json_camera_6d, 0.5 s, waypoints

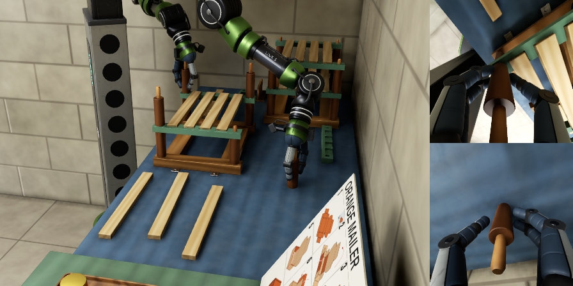R 219 79 1333, -3 93 37, 48 -31 82, 38, tips 0 -28 145, 12 27 146, -12 27 146. L -100 -205 1671, 0 90 43, 63 33 -71, 19, tips 0 18 144, 12 -19 146, -12 -17 146. Base. Camera 688, 0 -91 -43
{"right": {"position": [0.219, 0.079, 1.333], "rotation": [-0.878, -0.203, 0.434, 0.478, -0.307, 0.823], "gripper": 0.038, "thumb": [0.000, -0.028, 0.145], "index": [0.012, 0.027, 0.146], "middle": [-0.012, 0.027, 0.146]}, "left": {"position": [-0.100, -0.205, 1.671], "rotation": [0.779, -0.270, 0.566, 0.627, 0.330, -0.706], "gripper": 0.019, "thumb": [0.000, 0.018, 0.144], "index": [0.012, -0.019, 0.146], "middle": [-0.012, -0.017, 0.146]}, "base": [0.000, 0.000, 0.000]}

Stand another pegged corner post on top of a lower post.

{"right": {"position": [0.218, 0.092, 1.340], "rotation": [-0.878, -0.204, 0.433, 0.478, -0.306, 0.823], "gripper": 0.039, "thumb": [0.000, -0.028, 0.145], "index": [0.012, 0.028, 0.146], "middle": [-0.012, 0.026, 0.146]}, "left": {"position": [-0.100, -0.194, 1.678], "rotation": [0.779, -0.271, 0.565, 0.626, 0.332, -0.705], "gripper": 0.004, "thumb": [0.000, -0.001, 0.136], "index": [0.012, -0.002, 0.140], "middle": [-0.012, -0.001, 0.140]}, "base": [0.000, 0.000, 0.000]}
